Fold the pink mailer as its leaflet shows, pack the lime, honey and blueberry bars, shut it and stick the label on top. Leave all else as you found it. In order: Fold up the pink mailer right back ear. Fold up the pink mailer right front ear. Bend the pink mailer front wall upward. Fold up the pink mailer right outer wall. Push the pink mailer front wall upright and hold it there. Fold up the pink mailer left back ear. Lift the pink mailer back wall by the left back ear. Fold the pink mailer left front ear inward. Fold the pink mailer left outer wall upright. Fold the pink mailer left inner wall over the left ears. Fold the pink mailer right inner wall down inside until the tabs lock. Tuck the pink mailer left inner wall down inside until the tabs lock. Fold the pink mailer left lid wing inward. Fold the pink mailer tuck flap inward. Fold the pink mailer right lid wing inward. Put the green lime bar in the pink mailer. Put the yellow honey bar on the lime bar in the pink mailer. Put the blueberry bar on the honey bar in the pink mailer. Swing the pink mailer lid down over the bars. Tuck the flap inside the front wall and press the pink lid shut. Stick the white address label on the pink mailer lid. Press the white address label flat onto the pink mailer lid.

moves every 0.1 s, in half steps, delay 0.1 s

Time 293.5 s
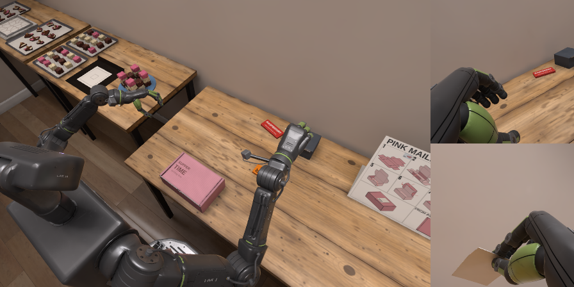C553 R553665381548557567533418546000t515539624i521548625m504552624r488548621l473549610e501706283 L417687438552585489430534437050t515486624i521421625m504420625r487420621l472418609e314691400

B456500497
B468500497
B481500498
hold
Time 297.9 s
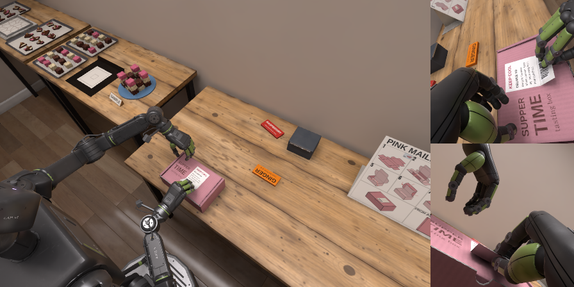C553 R451735374551557564536418545000t515540624i521550625m504551624r488549621l473549610e445732260 L444726404495599491406498535030t515475625i521430626m504431625r487430622l472428610e358693393

L502498496
L503496495
hold
hold
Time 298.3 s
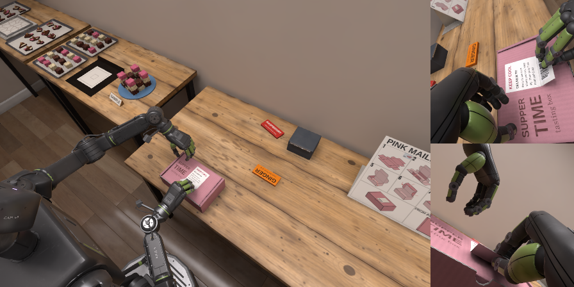C553 R451735374551557564536418545000t515540624i521550625m504551624r488549621l473549610e445732260 L445726404495599491406498535030t515475625i521430626m504431625r487430622l472428610e358693393

hold
L527506475
L554514453
L568516442
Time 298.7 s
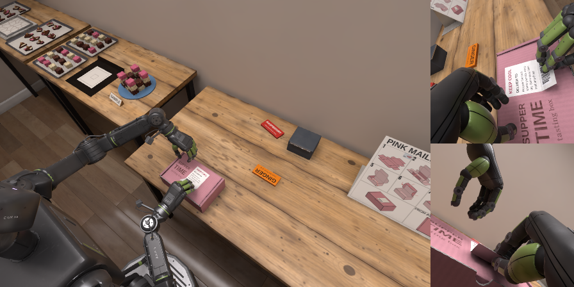C553 R451735374552557564536418545000t515540624i521550625m504551624r488549621l473549610e445732260 L449727400495599491407498536030t515476625i521430626m504431625r487430622l472428610e360693392

Rr500498499 L567516444
L557528450
L543538461
L522538477
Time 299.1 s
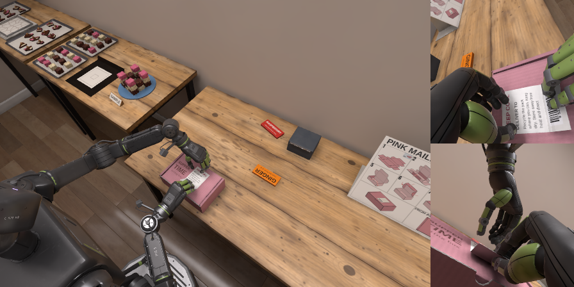C553 R451735374551557564536418545000t515539624i521550625m504551624r487549621l473549610e445732260 L462733390494599491407498536030t515476625i521430626m504431625r487430622l472428610e371695387

L505528494
L498522499
Rt501510497i500496499m500498499 L496522500
Rt500504499i500499500m500499500r500499499 L493522501m499496502
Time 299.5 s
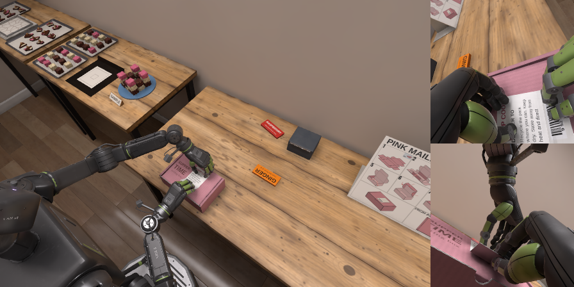C553 R451735374551557564536418545000t515539624i521550625m504550624r487550621l473549610e445732260 L465737388496600491407500536028t515476625i521431625m504434624r487430622l472428610e374697384

Rt500499500i500501500m500502500r500501500l500501500 Lm499495502
Rt500497500i500503501m500504500r500503500l500504500 Lm499495503
Rt500495500i500508502m500506500r500505500l499505500 Lm499494503
Rt500488500i501519500m500512501r500512500l499516500 Lm500493503
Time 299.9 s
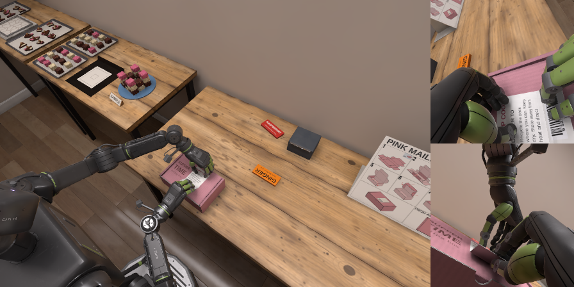C553 R451735374551557564536418545001t515536624i521550626m504553624r487552621l473551609e445732260 L465737388496600491407500536028t515476624i521431625m504434624r487430622l472428610e374697384

Rt500487499i500514499l500513500
Rt500488499i500511499m500508501r500510500 Li501499500m499492504
Rt500489500i499502499l501506500 Lm499491504
Rt500489501
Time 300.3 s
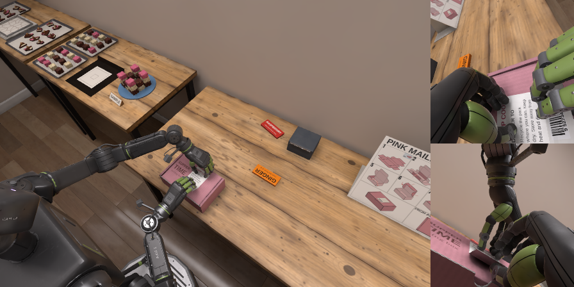C553 R452734374552557564536418544021t515529623i521567626m504564625r487564621l473565610e445732260 L465737388496600491407500536028t515476624i521431625m504434624r487430622l472428610e374697384

Rt500489501 Lm499490504
Rt500489501 Lm499489505
R495504496t499489502
R492500489t499489502 Li500499500m499488505
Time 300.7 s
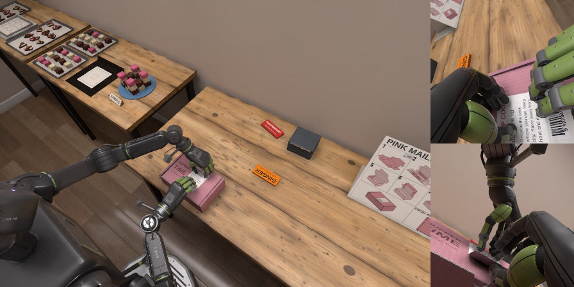C553 R452734374552557564536418544022t515528623i521565625m504565625r487565621l473568610e445732260 L465737388496600491407500536028t515476624i522431625m504434624r487430622l472428610e374697384

R486496482t499489502
R477496473 Li499499500m499487505
R467498462 Lm499486506
R457498455t499491501 Li500501500
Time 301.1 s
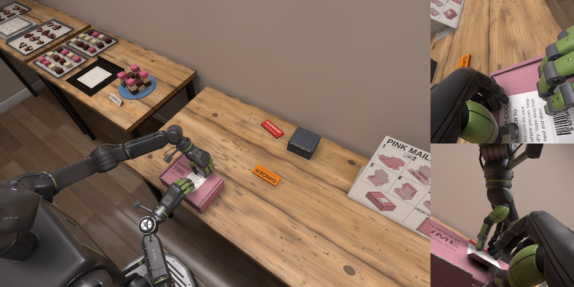C553 R450733371552557564536418544025t515525624i521565625m504565625r487565621l473568610e444732258 L465737387496600491407500536030t518476625i521430625m504433624r487430622l472428610e374697384

R448498451t499492501 L494524504t497499499m498485505
R454500453 Lt497499499i500501500m498485505
R456506459t500493501
R465530472e488500479 Lm498484505
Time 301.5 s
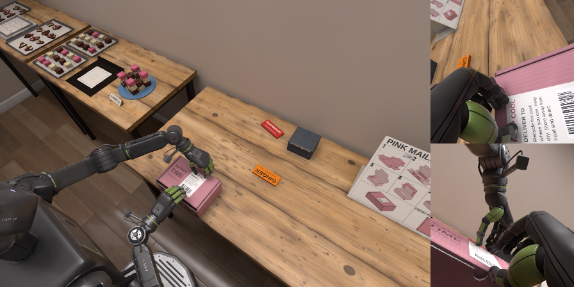C553 R441733362552556564535417544024t514526624i521565625m504565625r487565621l473568610e440733252 L465736387497600491407500536029t517476624i521431625m504432625r487430622l472428610e374697384

R482558487e497500492 Lt498498500i500501500m500496502
R491582496t501484502e498500499 Lt499493499i500504499m500501500
R501592503494500504500t502473505e498502504 Lt500488498i500507499m500504500
R511576514t503459510e501502512 Li500506499m500505500
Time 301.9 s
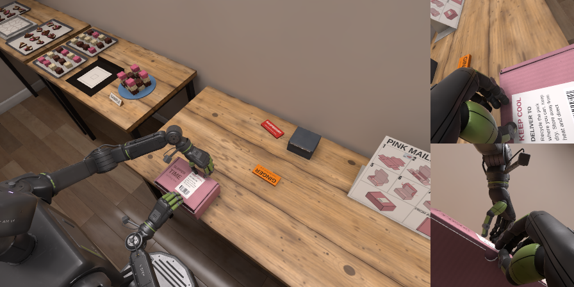C553 R438741360553554565535416542000t514556613i521565625m504565625r487565621l473568610e439733250 L464736387497600491406500535026t516473623i521433625m504430624r487430622l472428610e374697384

R516560523t503449515 L494522508t499506502i500496501m500499502
R515554520t503442516 L486522502t499510502i500493501
R503504508500500500500t504437516i501499500r501501501 L503504508498500499500i500492502m500496503
Rt506436515m499497500 Lt499507501i500494501
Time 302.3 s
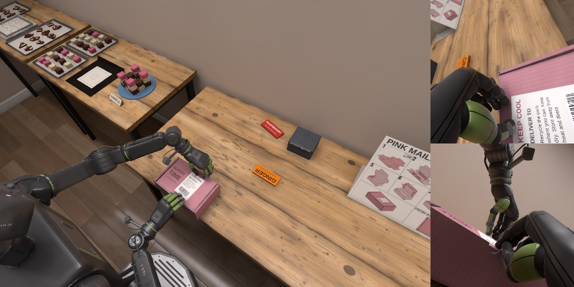C553 R439742360553554566535416541000t515560609i521566625m504567625r487565621l473568610e439733251 L464737386497600492406500535024t516471624i521432625m504432624r487430622l472428610e373697384

Rt509440511m500499500 L506506512499500502500t499506501i500498500
R498532504t510444507 Lt498505501
Rt511445507i499500500m500501500 Lm500501499
R497532507t509445506 Lt497505501
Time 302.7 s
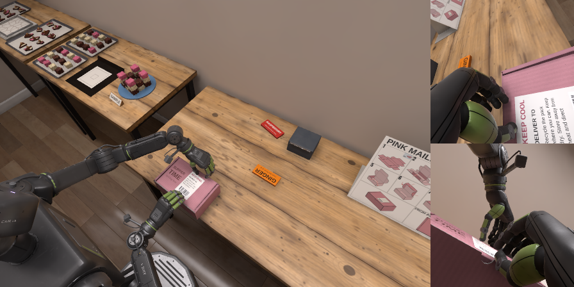C553 R440738361553552567535414538004t517546617i522565625m504565625r488567622l473568610e440733251 L465736387497600491407500535030t516475624i521429625m504429626r487430622l472428610e374697384

R496520509t510445505 Li500501500
R490508506 Li500502500
R470514492t509448503
R448526479495498502500t508452501 L495504506
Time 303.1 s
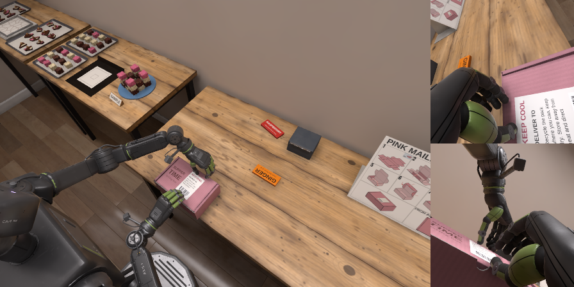C553 R440735361553552567535415539015t519536622i521565625m504566625r488567622l473568610e439733251 L466736387497600491407500536030t516475625i521430625m504430625r487430622l472428610e374697384

R441532471 L494492504
R454512476t493510500 L495482502t496505500
R475532483t491530501 L498482499t499501500
R495554496t491532501 Lt501497500
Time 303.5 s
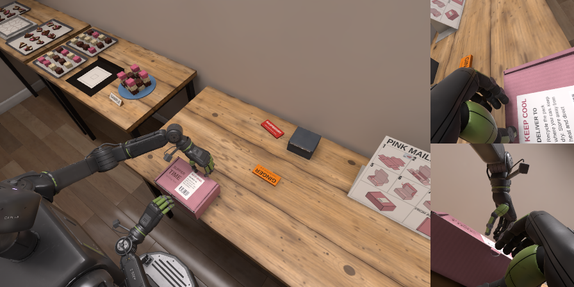C553 R429740356552554566535416541056t524495624i521565625m504566625r488567622l473568610e434734247 L465735388497600491406500535033t514479625i521431625m504430625r487430622l472428610e374696384

R504564502t496519499
R506558505
R509532513 L498498499
R513510519
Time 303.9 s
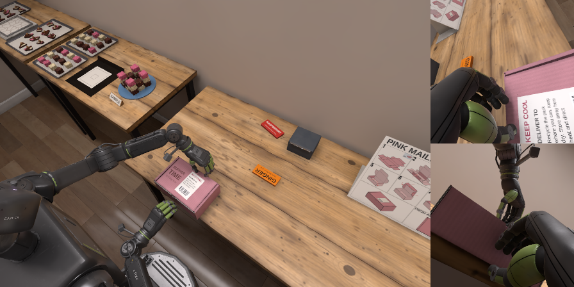C553 R430754357552554566535416541023t516527625i521565625m504566625r488567622l473568610e433734249 L465734388497600491407500536030t514476625i521431625m504430625r487430622l472428610e374696385

R518500522
R521500521
R520498523
R519500525
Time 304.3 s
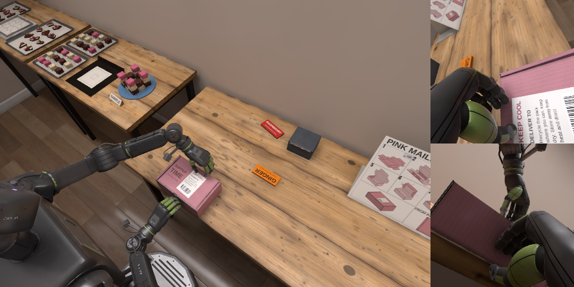C553 R434754362553554566535416541022t516528625i521565625m504565625r488567622l473568610e435734253 L465734387497600491407500536030t514476625i521431625m504430625r487430622l472428610e374696385

R519500525i501501500
R518500522
hold
R513500511
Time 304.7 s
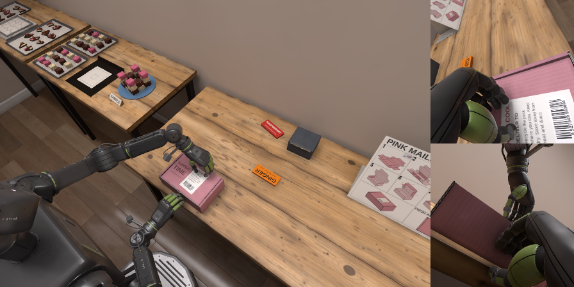C553 R436754365552554566535416542025t514525625i521566625m504565625r488567622l473568610e436734256 L465734387497600491407500536030t514476625i521431625m504430625r487430622l472428610e374696385

Rt501504499
hold
Rt502506499
Rm501501501
R512502508t503507500 L503502504
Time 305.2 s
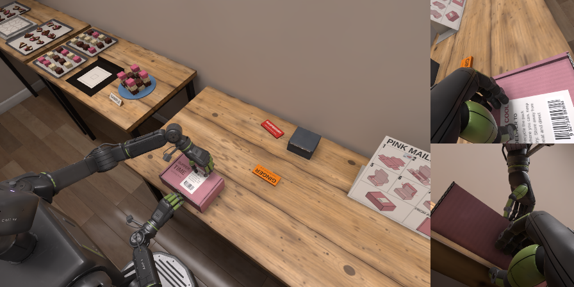C553 R436754366552555566535416542026t514524624i522566625m504565625r488567622l473568610e436734256 L465734387497600491407500536030t514476625i521431625m504430625r487430622l472428610e374696385

Rt503508500
Rm500501500
Rt503509499
hold
Rt504510498
R509500504 L503504508499500502500
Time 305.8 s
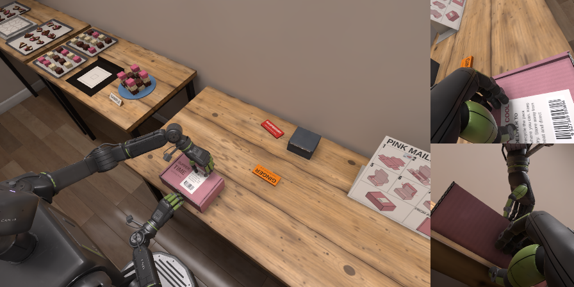C553 R436754365552555565536417542025t514525625i522566625m504566625r488567622l473568610e436734256 L465734387497600491407500536030t514476625i521431625m504430625r487430622l472428610e374696384

R503496495t504510498 L504510520498500504500
R499490493t503510498 L505514522500498504500
R501482498t502509498 L502518510
R506478501e512498503 L498518499
